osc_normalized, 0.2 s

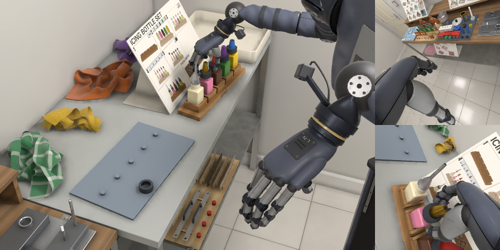R 176 -643 134, -1 -1 -100, 98 -19 -1, 47, tips 15 15 125, 24 78 126, 7 78 126, -10 40 63, -22 40 58. L 497 202 437, 0 0 -100, -100 0 0, 96, tips 15 12 123, 21 -106 124, 4 -106 125, -13 -107 122, -28 -104 102. Camera 856 610 997, -34 -71 -62, -90 44 0

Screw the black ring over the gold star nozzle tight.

[0.005, -0.001, -0.007, 0.008, -0.002, 0.625, 0.01, 0.000, 0.000, 0.000, 0.000, 0.000, 0.000, 0.000, 0.000, 0.000, 0.000, 0.000, 0.011, 0.000, 0.000, 0.000, 0.000, 0.000, 0.000, 0.000, 0.000, 0.000, -1.00, 0.000, 0.000, 0.000, 0.000, 0.000, 0.000, 0.000, 0.000, 0.000, 0.000, 0.000, 0.000, 0.000, 0.000, 0.000]
